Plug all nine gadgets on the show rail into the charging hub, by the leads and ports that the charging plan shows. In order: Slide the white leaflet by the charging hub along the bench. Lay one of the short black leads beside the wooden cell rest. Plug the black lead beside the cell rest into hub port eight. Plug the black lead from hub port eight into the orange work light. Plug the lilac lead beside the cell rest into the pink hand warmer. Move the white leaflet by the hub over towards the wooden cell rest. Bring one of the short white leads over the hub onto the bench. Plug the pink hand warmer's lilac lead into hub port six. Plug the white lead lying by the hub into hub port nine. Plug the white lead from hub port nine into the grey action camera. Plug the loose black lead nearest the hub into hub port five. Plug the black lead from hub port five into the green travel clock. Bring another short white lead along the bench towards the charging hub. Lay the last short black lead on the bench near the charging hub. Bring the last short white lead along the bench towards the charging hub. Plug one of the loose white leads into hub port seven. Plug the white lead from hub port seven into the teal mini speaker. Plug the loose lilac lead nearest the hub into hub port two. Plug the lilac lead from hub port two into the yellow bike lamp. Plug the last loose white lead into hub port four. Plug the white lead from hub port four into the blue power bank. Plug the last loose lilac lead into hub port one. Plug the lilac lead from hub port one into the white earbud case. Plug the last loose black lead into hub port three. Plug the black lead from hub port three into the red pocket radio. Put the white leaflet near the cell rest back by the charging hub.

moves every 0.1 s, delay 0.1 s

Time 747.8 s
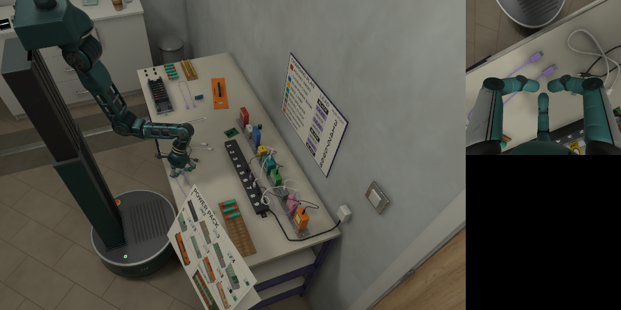C549 R442808491503599517556485581016t500484636i514508636m486508636e386749509

R500518505499496507500
R500516502499497506500
R501514500499499504500
R500513500
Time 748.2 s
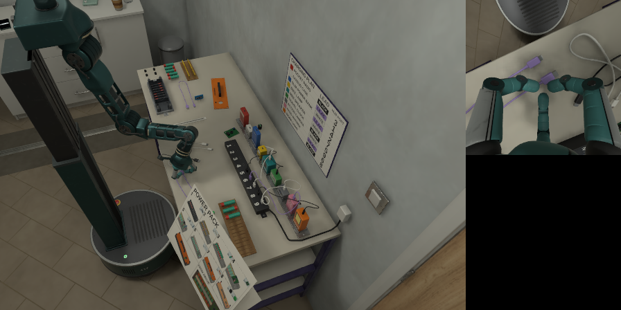C549 R442815493493599515554490584016t500484636i514508636m486508636e390748509

R500510500500500500500
R499508500
R500508500
R500510500i500500502
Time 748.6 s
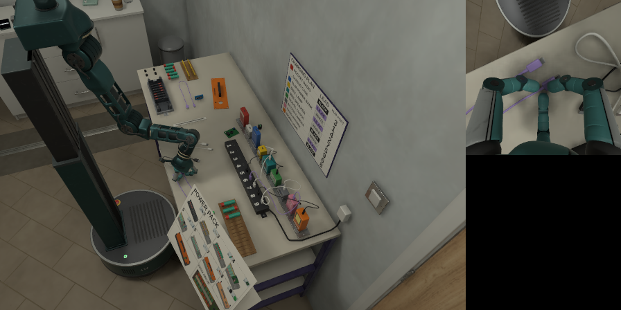C549 R442819493492598515554492584016t500484636i514508635m486508636e392747508

R500509499
Ri501500505
Ri503502505
Rt500502499i500500502m503498498
